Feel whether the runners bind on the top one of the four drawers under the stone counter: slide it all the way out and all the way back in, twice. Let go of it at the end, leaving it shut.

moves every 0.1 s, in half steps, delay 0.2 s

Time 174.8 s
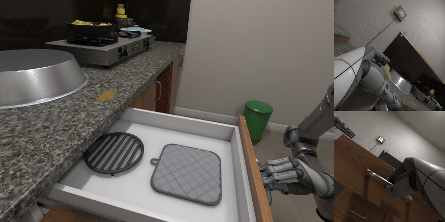C530 R573591326412545513456411506000t518548632i524557635m507548632r489552631e655608400 L475535250491502600593535508104t509510633i525388635m507387635r489387631e572599189

R516492499t505537478r500495497
R513492499t505537478r500494497
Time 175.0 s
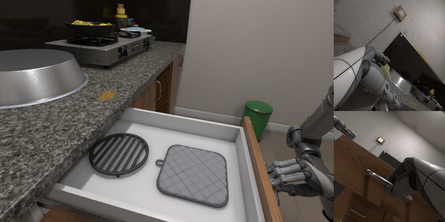C530 R575591325412545513456411506000t518548632i524557635m507548632r489552631e657608399 L475535250491502600594535508104t509510633i525388635m507387635r489387631e572599189

Rt505537478
Rt505537477
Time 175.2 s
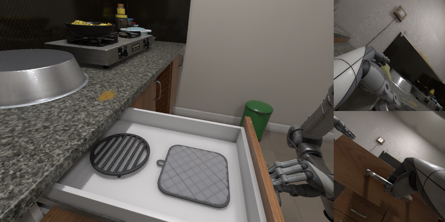C530 R576591325412545513456411506000t518548632i524557635m507548632r489552631e657608399 L475535250491502600594534508104t509510633i525388635m507387635r489387631e572599189

Rt505537477
Rt505537478
R506492500t505537478
R494492503t505537478
R473492507t505537478
